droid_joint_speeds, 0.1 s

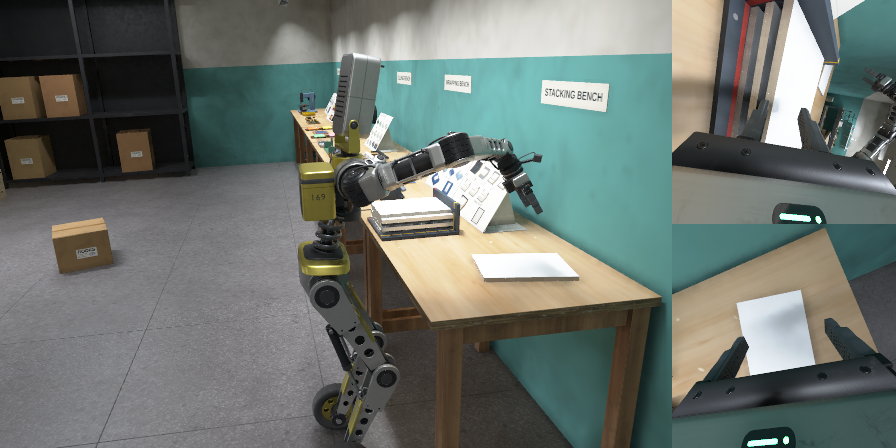R joints 117 26 -119 82 -92 68 -117, 608 -176 230, 48 -15 -86, -16 -98 8, 107. L joints -13 64 33 67 118 -100 -13, 343 517 123, 38 -76 -53, 2 -57 82, 41. Torso joints 402. Base. Camera -162 -1706 700, 9 95 -30, 99 -10 -4

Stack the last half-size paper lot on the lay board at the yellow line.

[-0.03, -0.05, 0.00, -0.06, 0.00, -0.01, 0.00, 0.03, 0.48, 0.27, -0.44, -0.39, 0.12, -0.11, -0.05, 0.62, 0.000, 0.000, 0.000, 0.00]
